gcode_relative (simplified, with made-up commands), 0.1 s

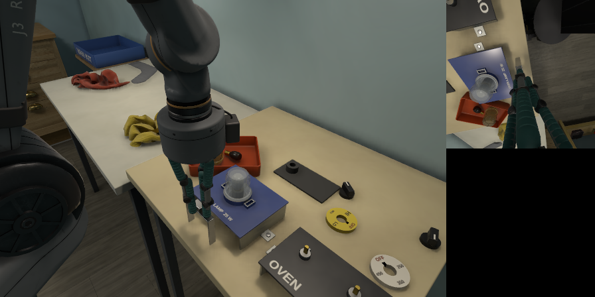R 423 125 92, 1 0 -100, -86 -50 -1, 18. Camera 235 -182 474, 51 64 -58, 77 -63 -2

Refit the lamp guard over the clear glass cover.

G91 G1 X0.6 Y0.2 Z14.5 A0.0 B0.0 C0.0 S8.3
